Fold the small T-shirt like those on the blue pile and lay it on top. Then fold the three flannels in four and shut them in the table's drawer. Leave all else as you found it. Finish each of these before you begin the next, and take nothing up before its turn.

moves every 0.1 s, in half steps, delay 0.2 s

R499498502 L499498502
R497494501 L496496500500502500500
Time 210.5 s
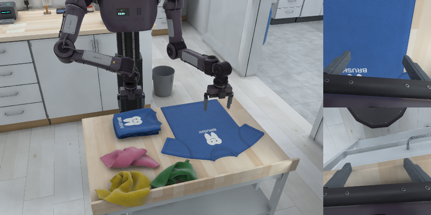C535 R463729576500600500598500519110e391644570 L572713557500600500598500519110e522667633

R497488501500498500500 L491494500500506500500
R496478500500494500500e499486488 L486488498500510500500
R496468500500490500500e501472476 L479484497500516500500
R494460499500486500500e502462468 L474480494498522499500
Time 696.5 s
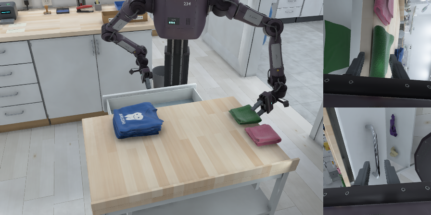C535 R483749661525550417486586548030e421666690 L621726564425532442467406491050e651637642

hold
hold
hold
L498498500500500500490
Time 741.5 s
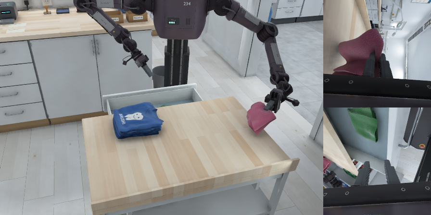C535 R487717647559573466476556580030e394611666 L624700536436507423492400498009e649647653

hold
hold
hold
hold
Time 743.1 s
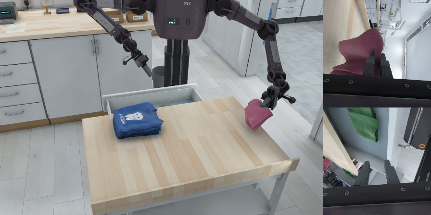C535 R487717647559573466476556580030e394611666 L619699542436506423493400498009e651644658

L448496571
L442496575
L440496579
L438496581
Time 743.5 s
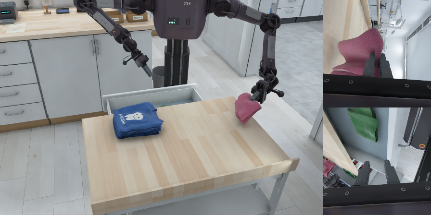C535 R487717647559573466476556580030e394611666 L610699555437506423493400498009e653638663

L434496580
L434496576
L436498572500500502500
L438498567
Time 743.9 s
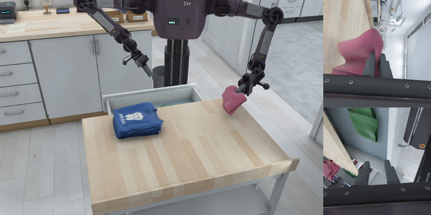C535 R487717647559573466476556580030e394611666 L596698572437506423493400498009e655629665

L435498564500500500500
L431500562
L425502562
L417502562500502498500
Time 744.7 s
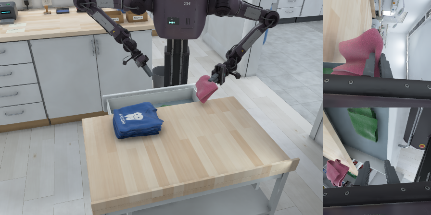C535 R487717647559573466476556580030e394611666 L564699600437507423492400498009e654634672

L417506544500502496500
L425506538
L435508528502502496500
L444512517502500496500
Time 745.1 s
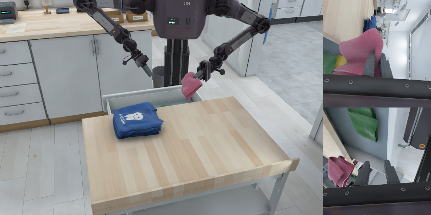C535 R487717647559573466476556580030e394611666 L545700610437509423489401497009e647646682

L452522509502500494500
L458534503504500494500
L462548501504502492500
L468558499504502490500
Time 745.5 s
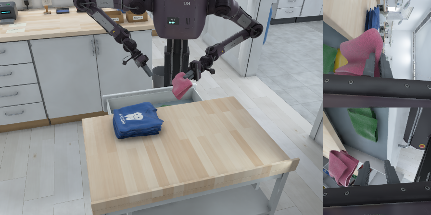C535 R487717647559573466476556580030e394611666 L533704613438513423485401496009e639655687

L476560501504500490500
L482558500504500490500
L490552500504500490500
L496548500504500490500
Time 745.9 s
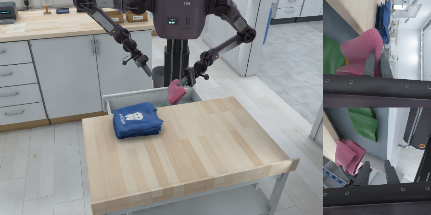C535 R487717647559573466476556580030e394611666 L526717613438519423479403494009e631664689

L498546500502500490500
L498542500502500492500
L500532500504500494500
L500520500502500494500
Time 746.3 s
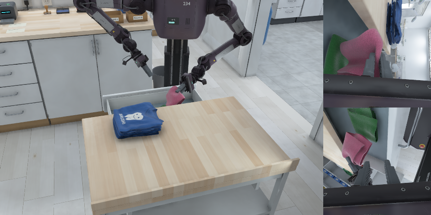C535 R487717647559573466476556580030e394611666 L525728613440524424471405492009e625669689

L502510500
hold
L502500502502500500500
hold
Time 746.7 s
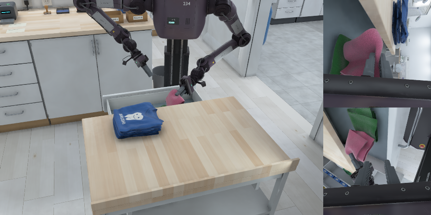C535 R487717647559573466476556580030e394611666 L524731613441527424469405491009e624670689

hold
hold
L500498500500500498500
hold
hold
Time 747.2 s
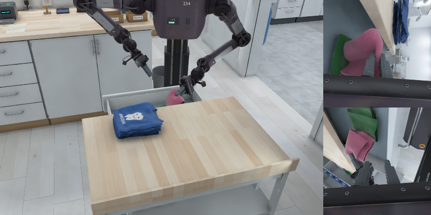C535 R487717647559573466476556580030e394611666 L524731613441527424469406491009e624670689

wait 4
L504500502500500498500
L508502502504500488500
L514504504507500476500
L516506504507500472500
L516508506507500472500
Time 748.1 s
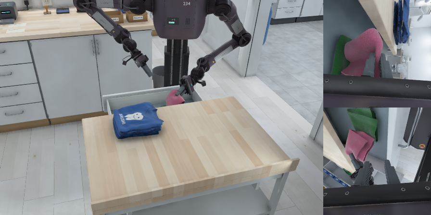C535 R487717647559573466476556580030e394611666 L525731613443532425463408489009e625669689

L516508506509500472500
L516506506509500472500
L518508506507500474500
L518510508507500474500
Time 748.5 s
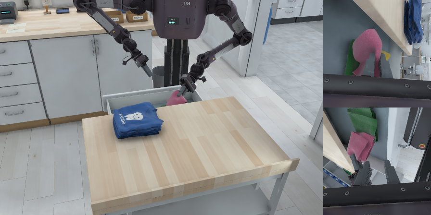C535 R487717647559573466476556580030e394611666 L528733614450546427446417484009e626668689

L520508506507500474500
L520510506507500474500
L520510506507498476500
L520510508507498476500
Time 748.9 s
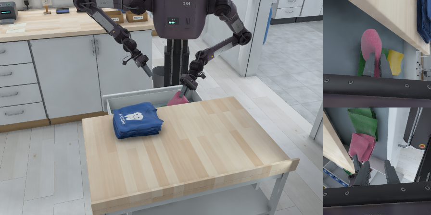C535 R487717647559573466476556580030e394611666 L532735615460559430431431480009e625668691

L520510508507500476500
L520512506507500478500
L520512506507500478500
L518512506505500478500
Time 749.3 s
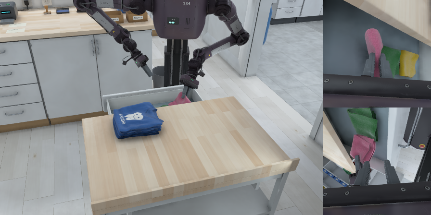C535 R487717647559573466476556580030e394611666 L537738616474570434418447476009e621670693

L518512506505500478500
L518512506507500478500
L518514506508500480500
L518514506506498480500
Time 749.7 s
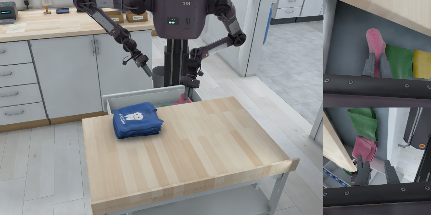C535 R487717647559573466476556580030e394611666 L541740617486577437411462474009e616672694

L518512506506498480500
L516512506506500482500
L516512504504500484500
L518514506504500484500
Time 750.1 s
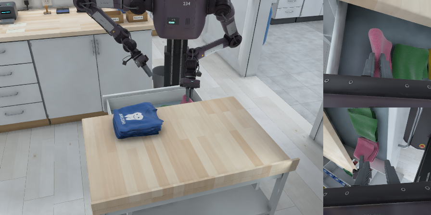C535 R487717647559573466476556580030e394611666 L544743618496580441407475473009e612674695

L518514506506500484500
L516514506506500484500
L516514506504500484500
L514512506504500486500
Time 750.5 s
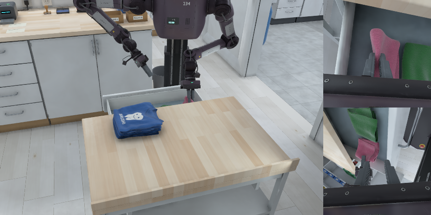C535 R487717647559573466476556580030e394611666 L547746619506582443405487472009e607676695

L510508502
hold
hold
hold
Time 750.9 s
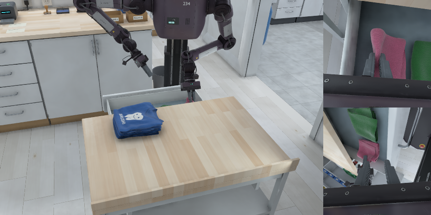C535 R487717647559573466476556580030e394611666 L549749620513583445404497472009e604678694

hold
L502500502
L506502500
hold
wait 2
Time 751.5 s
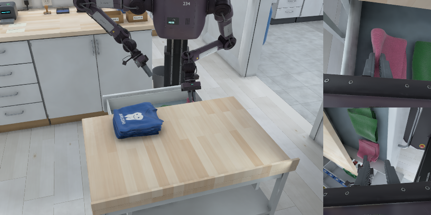C535 R487717647559573466476556580030e394611666 L550749620513583445404497472009e604678694

L502500500500500500525
L504500502
hold
L506500504
L506500504
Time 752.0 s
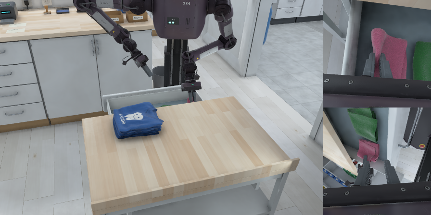C535 R487717647559573466476556580030e394611666 L550749620513583445404496472013e605677694

L506500504500498500500
L506500504
L506500504
L506496504
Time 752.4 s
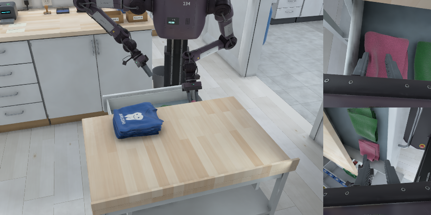C535 R487717647559573466476556580030e394611666 L551749620513583445404497471034e605677695

L506492504
L504486504500500502503
L504480504
L504478504500500502500
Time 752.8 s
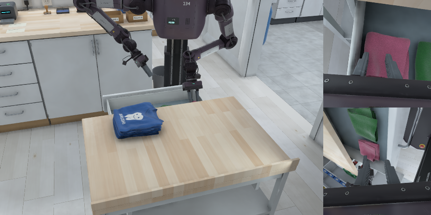C535 R487717647559573466476556580030e394611666 L552748621513583445404497471034e606676695

L502474504
L500470504500500504500
L498466504500500508500
L496460504500500512500
